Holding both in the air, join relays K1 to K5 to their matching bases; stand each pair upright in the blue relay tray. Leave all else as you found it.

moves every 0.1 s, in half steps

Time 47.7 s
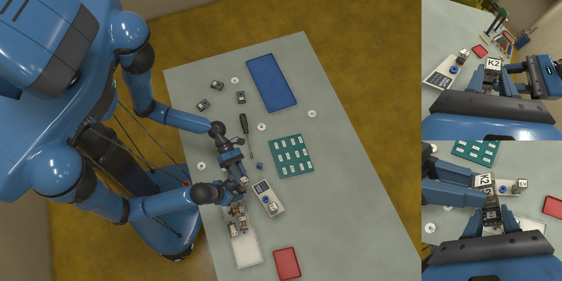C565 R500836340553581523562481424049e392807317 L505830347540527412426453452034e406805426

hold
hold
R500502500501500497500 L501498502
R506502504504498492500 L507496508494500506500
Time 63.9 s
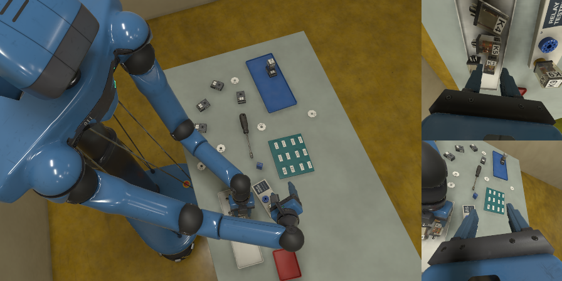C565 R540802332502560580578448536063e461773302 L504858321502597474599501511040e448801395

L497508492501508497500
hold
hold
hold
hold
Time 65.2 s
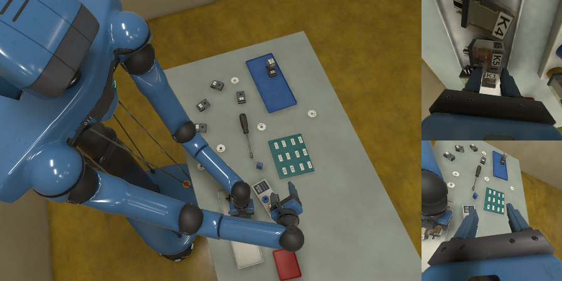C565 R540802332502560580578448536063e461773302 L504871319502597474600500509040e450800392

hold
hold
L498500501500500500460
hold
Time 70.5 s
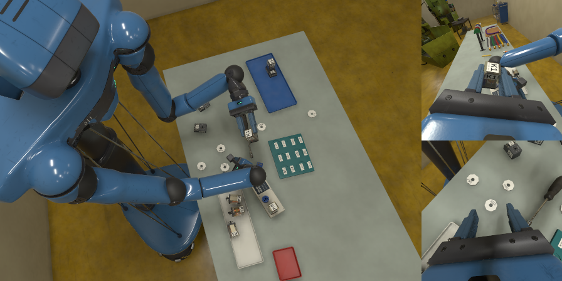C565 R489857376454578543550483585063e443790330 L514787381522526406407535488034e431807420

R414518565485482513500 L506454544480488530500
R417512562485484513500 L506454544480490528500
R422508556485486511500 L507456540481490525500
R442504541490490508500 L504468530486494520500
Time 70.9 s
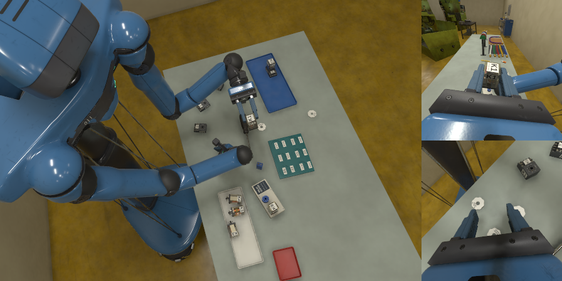C565 R472860389443577528541497591063e437792338 L515777391525517405404513477034e435807423

R464500525493496504500 L502478518491496511500
R482498510497498503500 L503490508496498506500
R494500502 L500496500
hold
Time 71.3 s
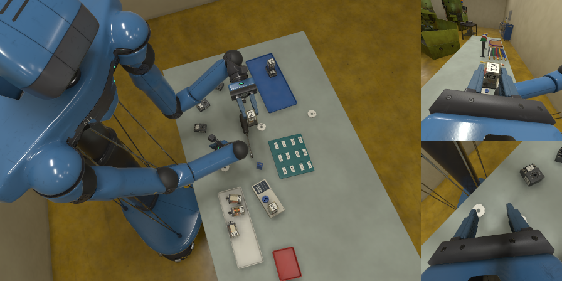C565 R468860391441577525539500592063e435793340 L515775393525515404403508476034e436807424

hold
B500501501
B501505510
B503512526
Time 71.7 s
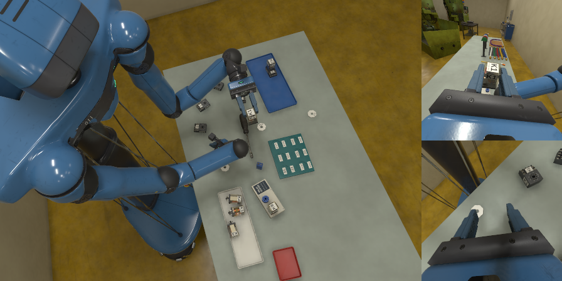C565 R468860394440577524537499593063e436793342 L515775396528515405404508473034e436807425

B504519543
B505525554
B505528560
B505527559
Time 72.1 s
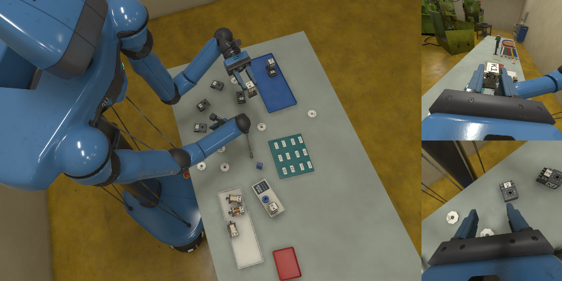C565 R470860414437577515523500597063e445793359 L516775423541515410409508460034e432807441

B504523552
B504517539
B502509522
hold
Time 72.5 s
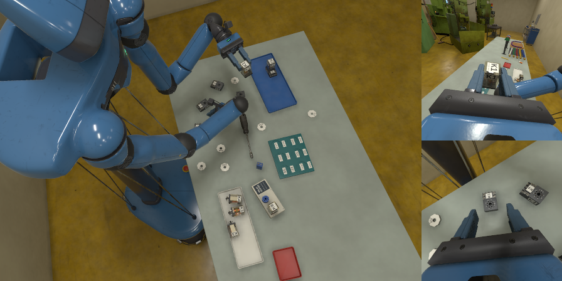C565 R468860432436577507511500599063e451793373 L512775447552515416414508449034e428807453

hold
hold
hold
hold
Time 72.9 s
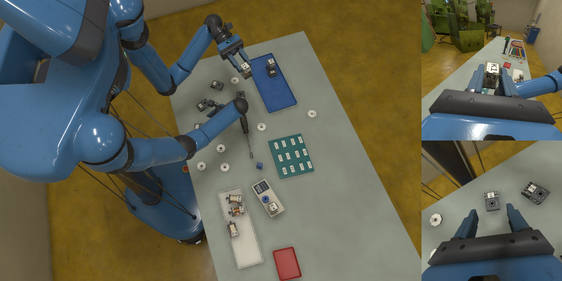C565 R468860430436577507511500599063e451793372 L512775445552515416414508449034e427807452

hold
hold
hold
hold
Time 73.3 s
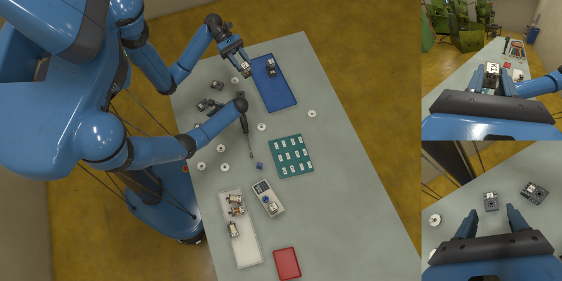C565 R468860431436577507511500599063e451793372 L512775445552515416414508449034e427807452

hold
hold
hold
hold
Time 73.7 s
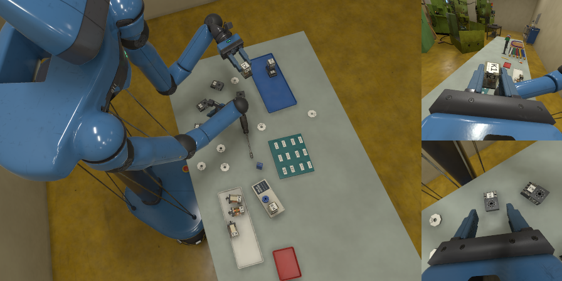C565 R468860431436577507511500599063e451793372 L512775445552515416414508449034e428807452

hold
hold
R496512498
R492526498
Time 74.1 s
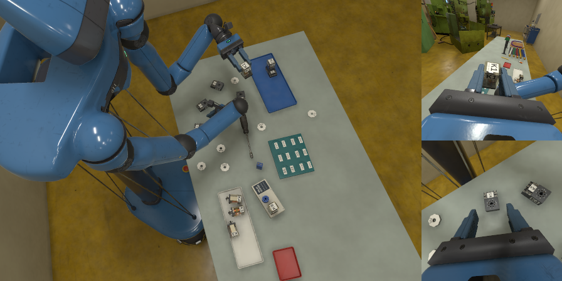C565 R467861431436577507511500599063e451793372 L512775445552515416414508449034e427807452

R486538498
R482544501
R484540503
R490532502
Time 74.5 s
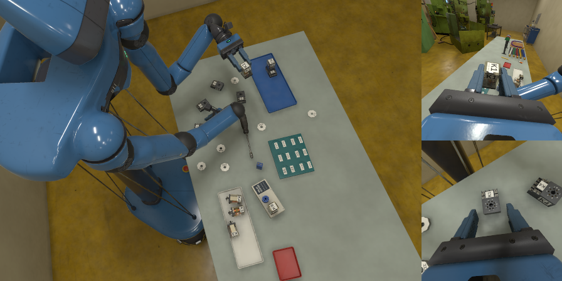C565 R464871431436576507511500599063e451791374 L512775445552515416414508449034e427807452

R494520500
R496510500
R498504500
hold
R500500500500500500460
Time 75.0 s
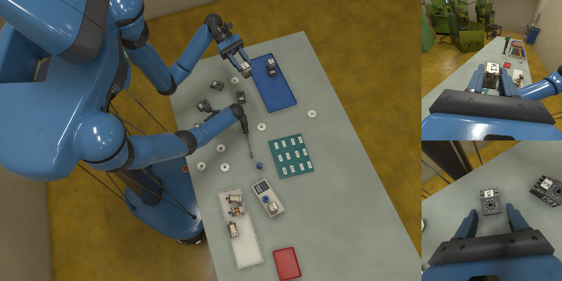C565 R463873431436577507511500599063e452791375 L512775445552515416414508449034e428807452

R500500500500500500460
R500500500500500500460
R500500500500500500460
R500498500500500500460
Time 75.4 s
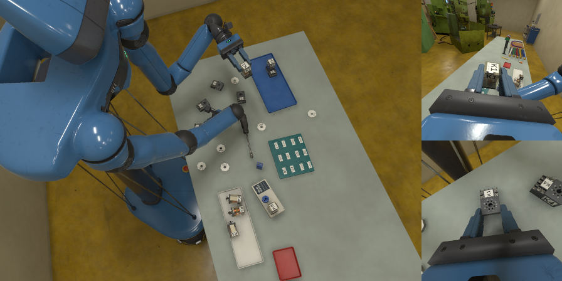C565 R463874431436577507511500599039e452790376 L512775445552515416414508449034e427807452

R500498500500500500490
R498500500500500500490
R500500500500500500490
hold
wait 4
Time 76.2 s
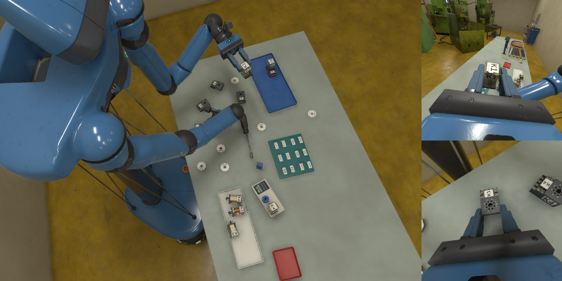C565 R463874431436577507511500599039e452790376 L512775445552515416414508449034e427807452

R498490500 L496504496
R500478498500502500500 L494512492502502502500
R504460494500508500500 L489524484502502504500
R508444488500514502500 L483536477504504506500
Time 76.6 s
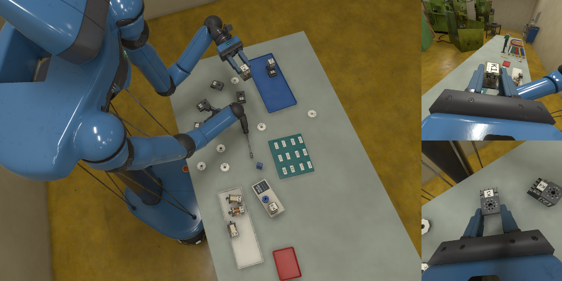C565 R464869431437577509514500599039e449794372 L511778444551516415414507450034e426807451

R519446473500522504500 L479548471506506508500
R531454459502530504500 L479556465506506510500
R538462451502536504500 L479562463506506512500
R542466448500536504500 L481562461508506510500
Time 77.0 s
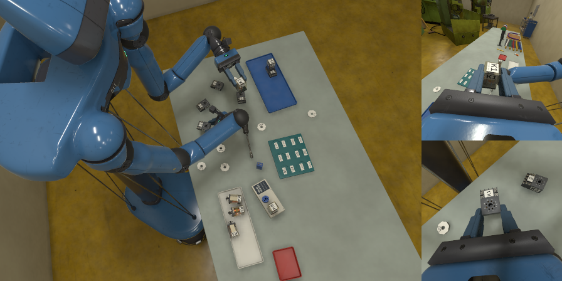C565 R470858423439576524535499594039e444800360 L507790436545524414411503454034e419807445

R544470448500536504500 L485560461508506510500
R546472450500534504500 L491560458506506510500
R550474454500534504500 L500558456506506510500
R555474458500534502500 L508554456504504508500
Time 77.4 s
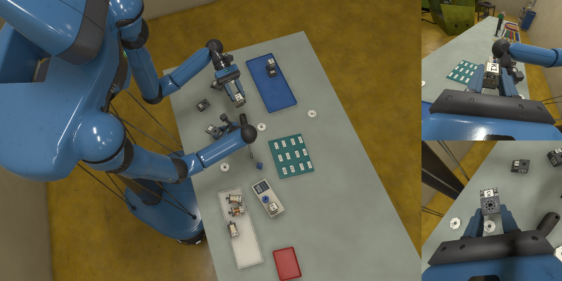C565 R481851412445574540559500581039e442802351 L505804426539532414409498458034e413807443

R563474466500534502500 L512548456502502504500
R569476478500536504500 L515544457
R574480493500536504500 L515538465
R574482507500534502500 L511530472
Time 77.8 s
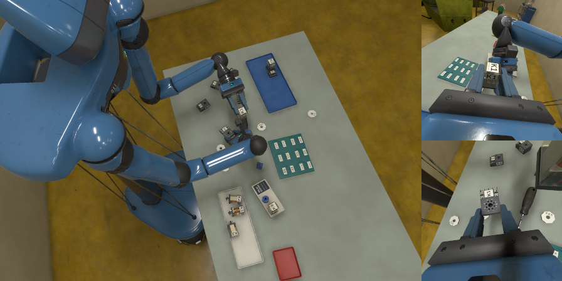C565 R496846407456572553579502562039e446801348 L508814417538533414409497459034e411807443

R571482518502532500500 L507520480
R563482522502530500500 L506512488
R541482519500522502500 L504508492
R516486513500514502500 L502506494
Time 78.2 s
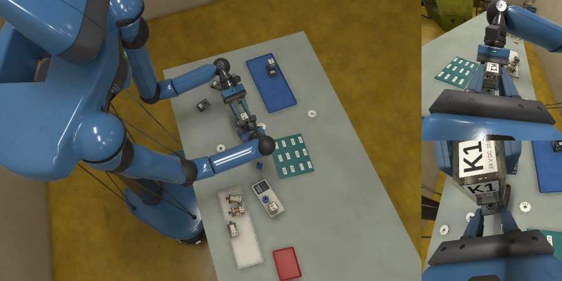C565 R509843411468572562590503543039e452799349 L510818414538533414409497459034e411807443

R504492508 L500504496
hold
hold
hold
hold
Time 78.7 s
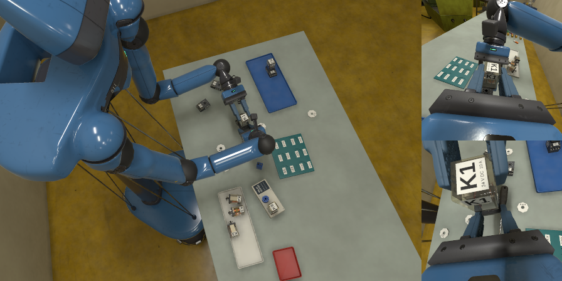C565 R510842412469571563591503541039e452799350 L510819413538533414409497459034e411807443

L500504500
L500512502502500500500
L500514502
L500514502
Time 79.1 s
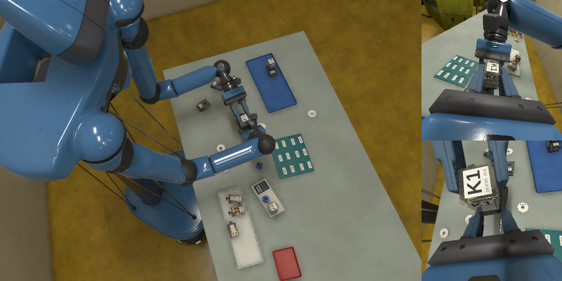C565 R510842412469571563591503541039e452799350 L510821413538534414409498459034e411807443

L500514502
L498516502
L498516500
L498514500
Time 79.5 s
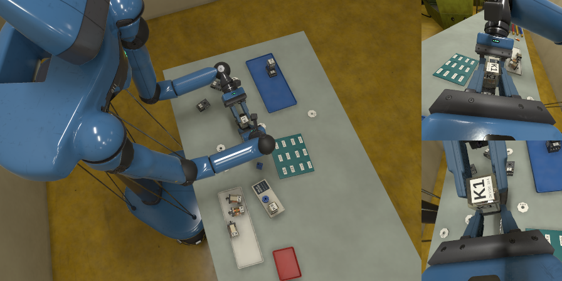C565 R510842412469571563591503541039e452799350 L510825414538534414409498459034e411807443

L498510500502500502500
hold
L500498500500500500500
R500498500
hold
R500496500 L498502500
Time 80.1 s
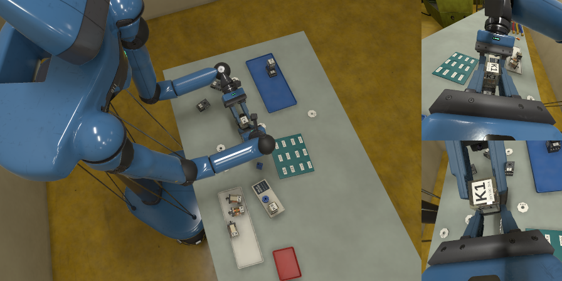C565 R510842412469571563591503541039e452799350 L510826414538535414409497459034e411807443

R502496500 L498504500
R502494502502500500500 L498506500
R502492502502500500515 L496506500502500502500
hold
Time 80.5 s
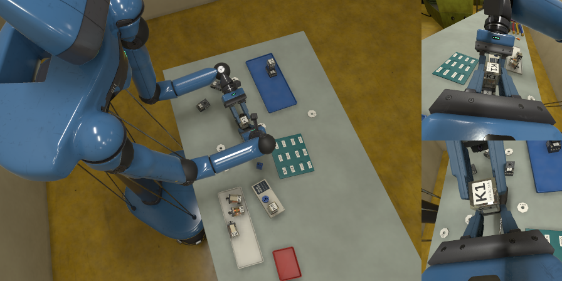C565 R510841412469572563591503541039e452799350 L510826414538535414409498459034e410807443

hold
hold
hold
hold
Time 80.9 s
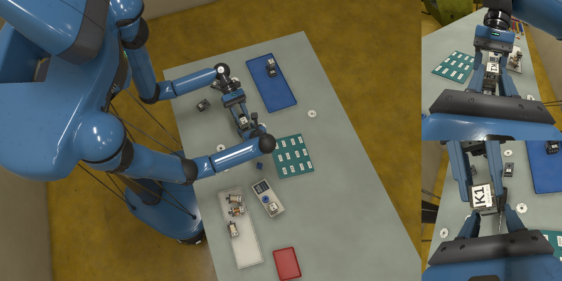C565 R510840412469571563591503541054e453799350 L509827414537536414409497459034e410807443

R498502500502502500500 L500498500498500498500
R496500504510502504500 L498494506490500496500
R492500510518502507500 L494492512482502493500
R490500514526504511500 L491492518476502489500
